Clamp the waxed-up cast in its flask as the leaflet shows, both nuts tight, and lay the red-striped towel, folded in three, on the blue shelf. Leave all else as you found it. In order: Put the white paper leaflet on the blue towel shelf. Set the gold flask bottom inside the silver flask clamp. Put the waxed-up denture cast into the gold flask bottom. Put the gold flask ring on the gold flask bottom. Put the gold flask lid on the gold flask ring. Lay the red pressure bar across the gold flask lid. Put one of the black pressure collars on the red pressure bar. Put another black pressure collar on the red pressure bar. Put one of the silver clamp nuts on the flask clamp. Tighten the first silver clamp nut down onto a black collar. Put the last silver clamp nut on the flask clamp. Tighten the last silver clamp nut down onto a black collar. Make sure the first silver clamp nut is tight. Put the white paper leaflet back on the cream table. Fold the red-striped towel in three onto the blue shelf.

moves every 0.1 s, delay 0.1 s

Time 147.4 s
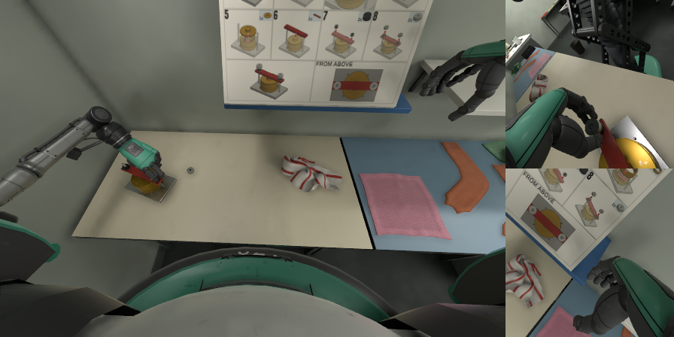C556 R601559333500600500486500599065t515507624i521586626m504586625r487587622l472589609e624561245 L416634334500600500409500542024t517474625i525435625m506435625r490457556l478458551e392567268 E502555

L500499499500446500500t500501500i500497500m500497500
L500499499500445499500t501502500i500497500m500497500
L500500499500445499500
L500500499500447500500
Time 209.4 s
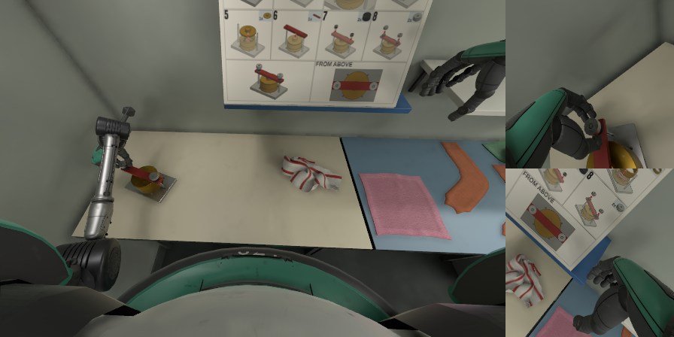C556 R601559333500600500486500599065t515507624i521586626m504586625r487587622l472589609e623561245 L385634346501600500600499503029t516476624i524431625m506432625r490459558l478459552e424596260 E502555

L501499500500463501500r500500503l501501503
L501498500500484501500t499500500i500499500r500500503
L500499498m500499500l500500502
Lr500500502l500500502
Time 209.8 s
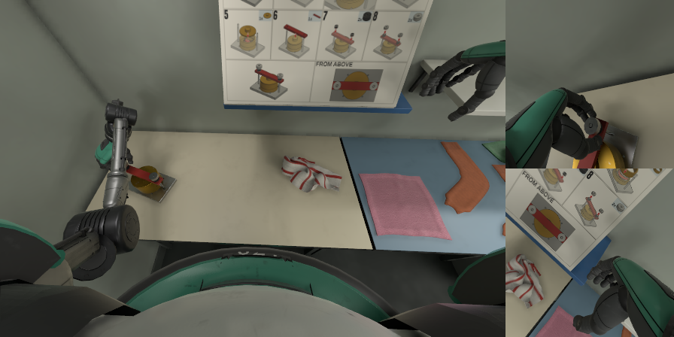C556 R601559333500600500486500599065t515507624i521586626m504586625r487587622l472589609e623561245 L385634346500600500589500545030t515476624i524431625m506431625r490459562l479461556e431591275 E502555

Lr500500502
Lr500500502l500500502
L500500501500501500500t500495500i500504500m500505500r500501503l500500502
L500500500500504500500r500501502
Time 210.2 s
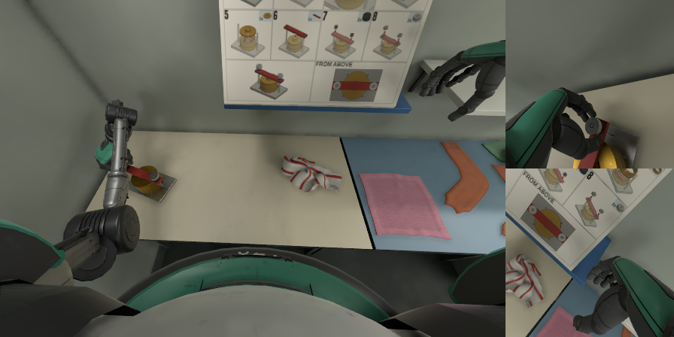C556 R601559333500600500486500599065t515507624i521586626m504586625r487587622l472589609e624561245 L385634346500600500589500545030t515476624i524431625m506430625r490459564l478461558e431591275 E502555

L499499500500514500500t500495500i500504500m500505500
L499499499500533500500t500498500i500501500m500501500e486513468
L500499499500547500500t501492498i500503499m500503498r500500499l501500499
L500499500500553500500t501486496i499506498m500506497r500500497l501499497
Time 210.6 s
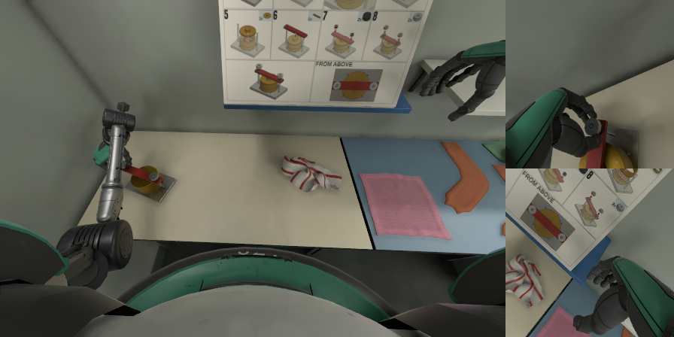C556 R601559333500600500486500599065t515507624i521586626m504586625r487587622l472589609e623561245 L385634346500600500599500514024t515473625i524433626m506434626r490460566l478461559e428594268 E502555

L500499500500554500500t501483495i499509498m500507497e470502452
L500499501501554500500i499509498r500500497
L501499501501554500500t501484495i499510498m500507498r500500497l501500498
L501498501501554500500l500500498
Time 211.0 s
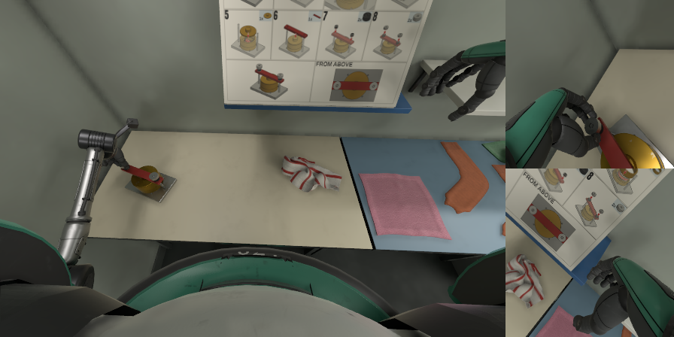C556 R601559333500600500486500599065t515507624i521586626m504586625r487587622l472589609e624561245 L385634346500600499580500440021t514471624i524434625m506435625r490460563l479460556e416595249 E502555

L501498501500553500500m500508497r500500497l500500498
L502499501500553499500t503484495r500500497l500500498
L502499501500554499500
L502499500500554499500i498508497r500499497l500499498
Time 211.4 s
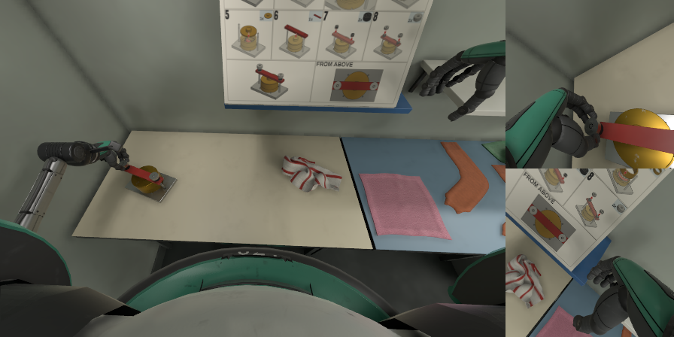C556 R601559333500600500486500599065t515507624i521586626m504586625r487587622l472589609e624561245 L385635346499600499514499401021t514471624i524434625m506435625r490460559l479460554e400586239 E502555

L502498500500553499500
L502498500500553498500
L503498500501546498500i499508498m500507498r500499499l500499499
L503498500501527499500
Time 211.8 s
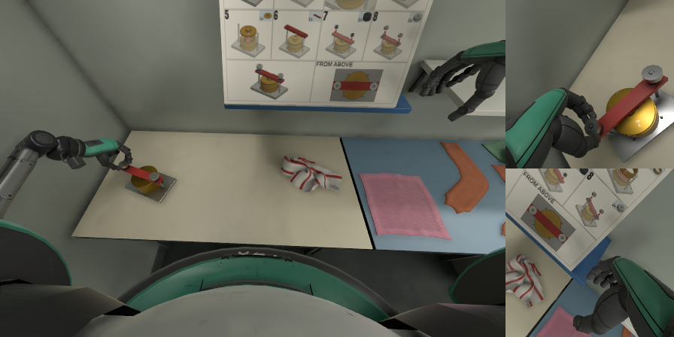C556 R601559333500600500486500599065t515507624i521586626m504586625r487587622l472589609e624561245 L384635346499600499442499419021t514471624i523434625m506436625r490459557l478459552e391575247 E502555

hold
Lt503482495m500506498r499499499
hold
L503498500500498499500t502489498i500505499m500504499r500499500
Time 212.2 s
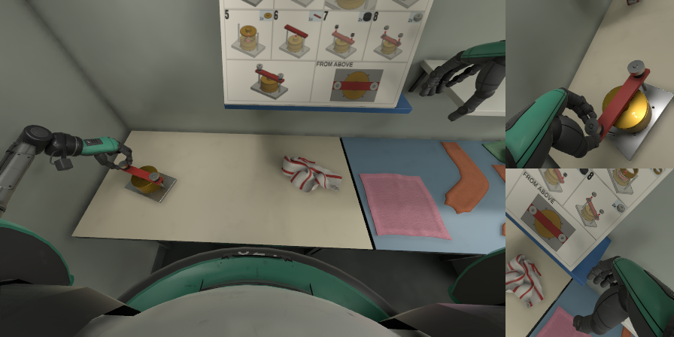C556 R601559333500600500486500599065t515507624i521586626m504586625r487587622l472589609e624561245 L384634346499600500430500428022t514472624i523434625m506436625r490458556l478458551e392574253 E502555

L503498500500495499500t500498500i500501500m500501500r501500500
L503499500500485500500t500501500i500499500m500499500
L502500499500467501500t500501500i500498500m500498500r500501500e500508471
L502500499500453500500t501501500i500497500m500497500
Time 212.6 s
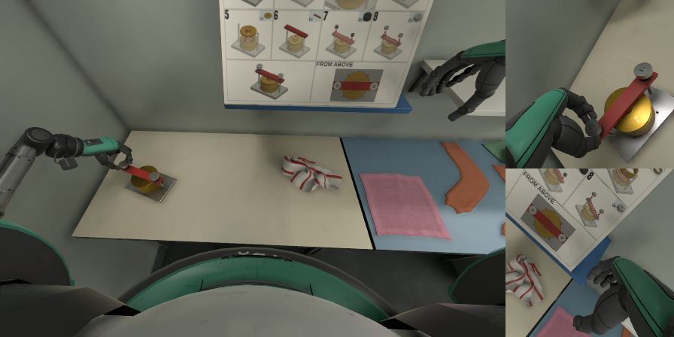C556 R601559333500600500486500599065t515507624i521586626m504586625r487587622l472589609e624561245 L384634346500600499442499418025t513474625i524434625m506435626r491458556l478458551e391575251 E502555

L502499499501449500500t501501500i500497500m500497500
L501498500501449500500t501501499i500499500e515517479
L500499500501448500500
L500500500501446500500
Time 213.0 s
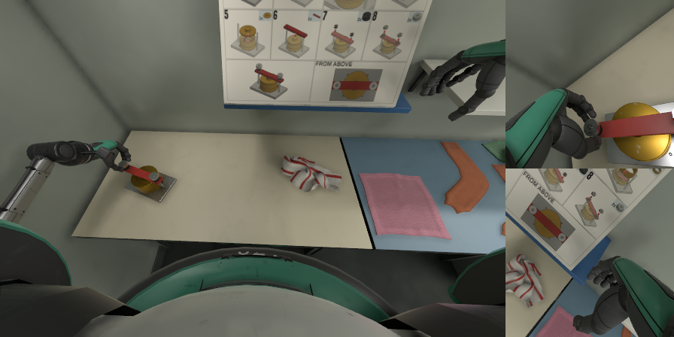C556 R601559333500600500486500599065t515507624i521586626m504586625r487587622l472589609e624561245 L385634346501600499511499401029t514475624i524431625m506431626r490458556l478458551e394580239 E502555

L500499500500445501500
L500498501500444501500
L499499500500444501500
L500500500500445501500m500501499
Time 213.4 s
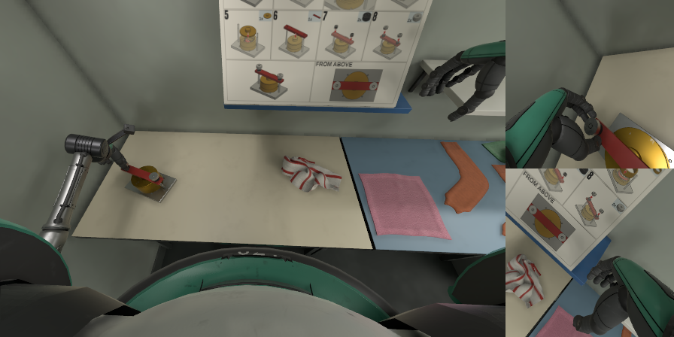C556 R601559333500600500486500599065t515507624i521586626m504586625r487587622l472589609e624561245 L385634346501600500578499437029t514476624i524432625m506431626r490458556l478458551e409592244 E502555

L500499500500445501500m500499499r500501502l500501501
L500499500500444501500i500499500m500499500r500500504l501502503
L500499499500444501500r500501503l501502503
L501499499499450501500r500502503l501502503
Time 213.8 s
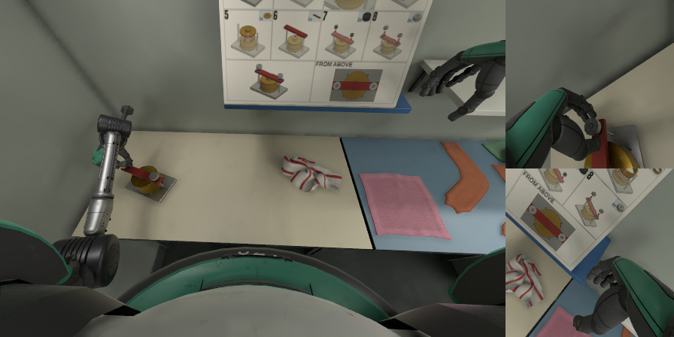C556 R601559333500600500486500599065t515507624i521586626m504586625r487587622l472589609e624561245 L385634346501600500599499512030t514476624i524431625m506431625r490459559l478460553e423595262 E502555

L501499500499469501500r500502503l501501503
Lr500500502l500500502
Lt501500501r500500502l500500502
Lr500500502l500500502
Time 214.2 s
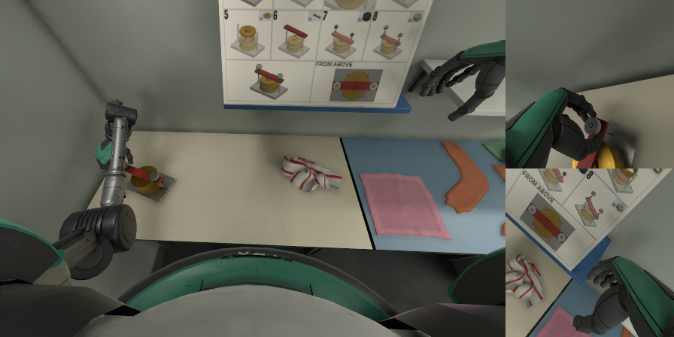C556 R601559333500600500486500599065t515507624i521586626m504586625r487587622l472589609e623561245 L385634346500600500588500547030t514476624i524431625m506431625r491460562l479461556e429590275 E502555

hold
Lt500499500r499499503l500500503
L500500500500502500500t500494500i500505500m500505500
L500500500500506500500
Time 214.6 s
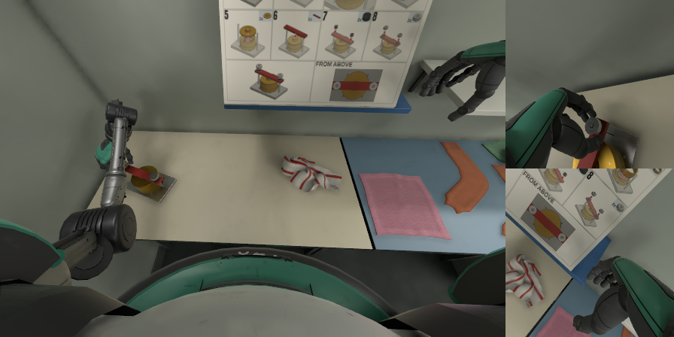C556 R601559333500600500486500599065t515507624i521586626m504586625r487587622l472589609e624561245 L385634346500600500589500547030t515476625i524431625m506431625r490460565l479461559e429590275 E502555

L499500499500520500500t500494500i500505500m500505500e490509479
L499500499500538500500t500496499i500501500m500502499
L500500499500550500500t500489497i499504499m500504498r500500498l501499498
L500499500500554500500t501482494i499507498m500506497r500500497l501500497
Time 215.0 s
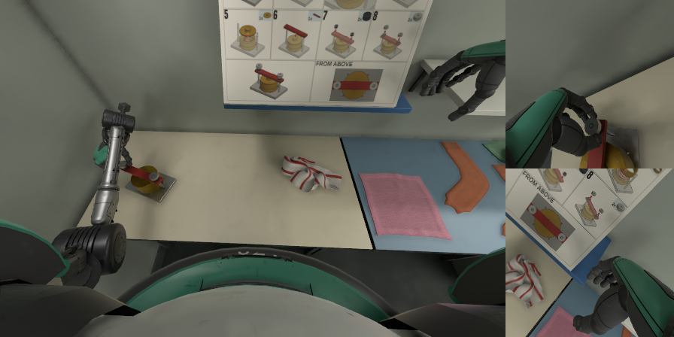C556 R601559333500600500486500599065t515507624i521586626m504586625r487587622l472589609e623561245 L385634346500600499599500510024t516473625i524434626m506434625r490460566l478461560e425593267 E502555

L500499500501555500500t501482494i499508497m500507497l501500497e467498451
L500499501501555500500t501482494i499510497m500508497r500500497l501500497
L500498501501555500500r500500497
L501498501501554500500t501483495l501500498
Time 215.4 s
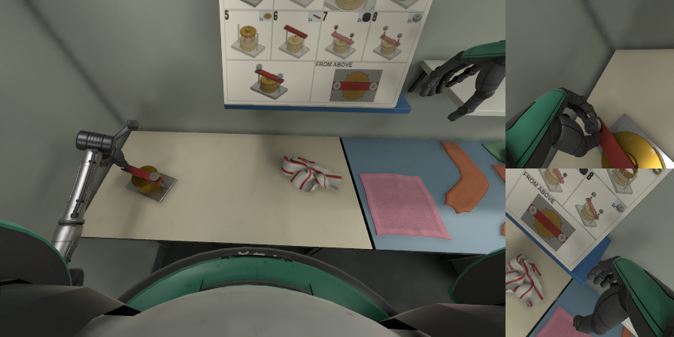C556 R601559333500600500486500599065t515507624i521586626m504586625r487587622l472589609e624561245 L385635346500600499577499436021t515470624i524434625m506435625r490460562l479461556e413594247 E502555

L501498501501554500500r500500497l500500498
L502498501500554499500
L502498501500553499500t502485496i499509498m500507498r500499497l500500498
L502498501501552499500t502483495m500508498l500499498
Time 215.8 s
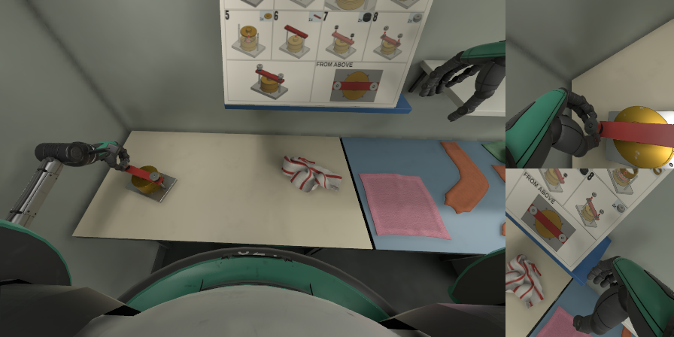C556 R601559333500600500486500599065t515507624i521586626m504586625r487587622l472589609e624561245 L385635346499600499509499400021t514471624i524434625m506435625r490460559l479461554e397583239 E502555

L502498501501552499500r500499498e489485525
L503498501500553499500t502482494r500499498
L503498501500543499500l500499499
L503498500501522499500
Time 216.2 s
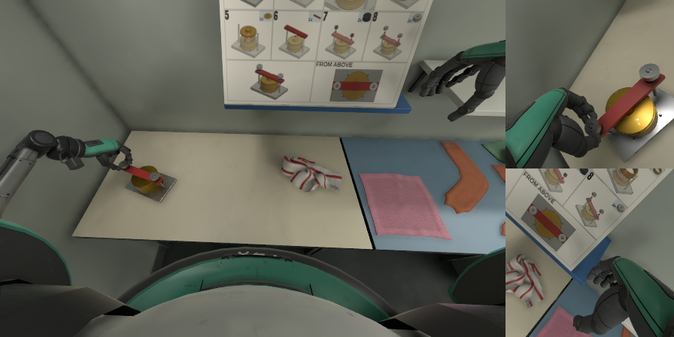C556 R601559333500600500486500599065t515507624i521586626m504586625r487587622l472589609e624561245 L384635346499600499439499421021t514472624i524435625m506436625r490459557l478460552e391574248 E502555

Lr500498499l500499499
L503498499500501499500
hold
hold
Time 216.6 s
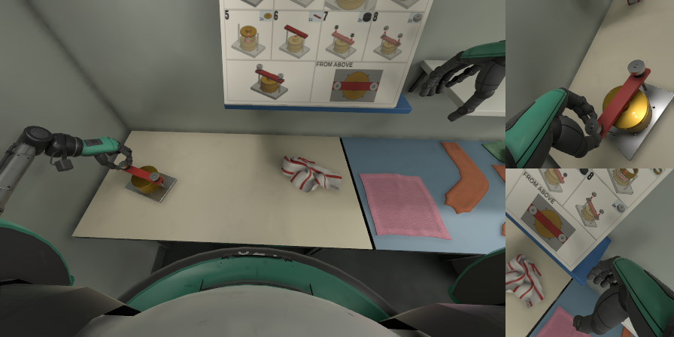C556 R601559333500600500486500599065t515507624i521586626m504586625r487587622l472589609e624561245 L384635346500600501431500428021t515472624i524435625m506436625r490457556l478458551e391574253 E502555

L503498500499496500500t502483496i499507498m500505498
L503498500499489500500t501493498i499503499m500502499
L503499499500473500500t500501500i500499500m500499500
L503499499500457500500i500498500m500499500
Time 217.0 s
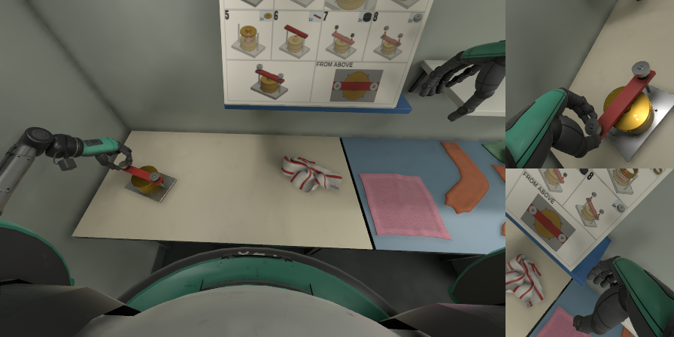C556 R601559333500600500486500599065t515507624i521586626m504586625r487587622l472589609e624561245 L384635346500600500439499421023t514473625i524436625m507436625r490457556l478458551e391574251 E502555

L503499499500450500500t501501500i500497500m500498500e509516468
L502499500501449500500t501501500i500497500m500498500e521526477
L500500500501448500500t501503500i500497500m500497500
L499500500500447500500m500498499
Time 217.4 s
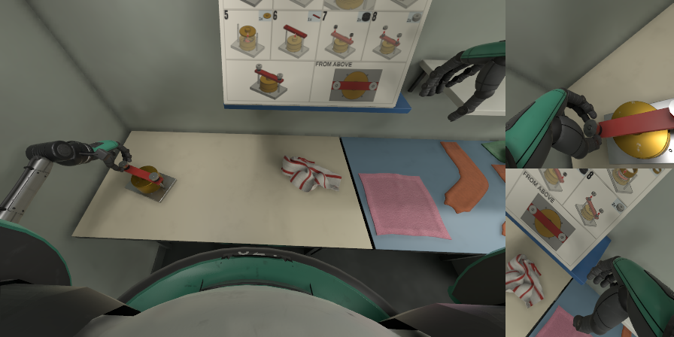C556 R601559333500600500486500599065t515507624i521586626m504586625r487587622l472589609e623561245 L385634346500600500505500400028t515475625i524432625m507432626r490457556l478458551e394580240 E502555

L499500500500446500500
L500499500500446501500t500500499r500502504l500501504
L500499499500446501500t500499500r500501504l500501503
L500499500500446501500r500502507l501502506
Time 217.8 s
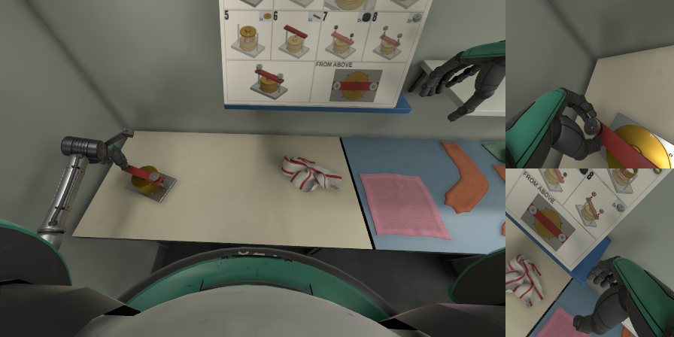C556 R601559333500600500486500599065t515507624i521586626m504586625r487587622l472589609e624561245 L385635346501600500572499431031t515477624i524431625m507431625r490458558l478459553e408591243 E502555

L500500500500446501500l500500503
L500500500500446501500r499500504l500500503
L500500499499446501500r500500502l500500502
L500499499499448501500r500500502
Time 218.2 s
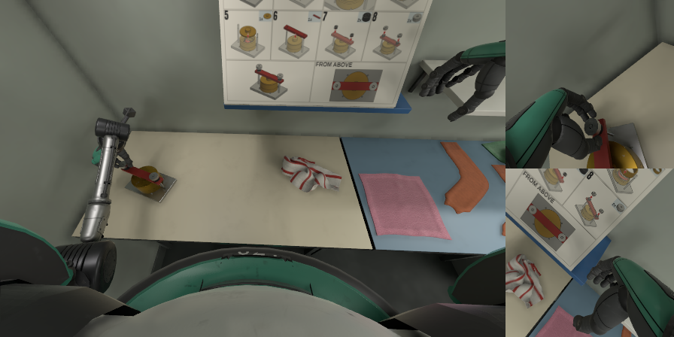C556 R601559333500600500486500599065t515507624i521586626m504586625r487587622l472589609e623561245 L385635346501600501600499500031t515476625i524431625m507431625r490459564l478460557e422595259 E502555

L501499499499466501500
L502499499499486501500r500500502l501500501
hold
L500500499500499500500
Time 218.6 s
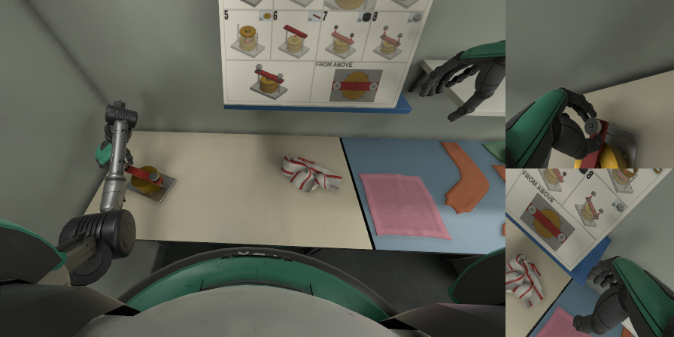C556 R601559333500600500486500599065t515507624i521586626m504586625r487587622l472589609e623561245 L385634346500600500592500539031t515476625i524431625m507431625r490459566l479460559e429592273 E502555

Ll500501501
Lt500497500i500502500m500502500
L500500500500504500500t500494500i500505500m500504500
L500499500500509500500m500504500
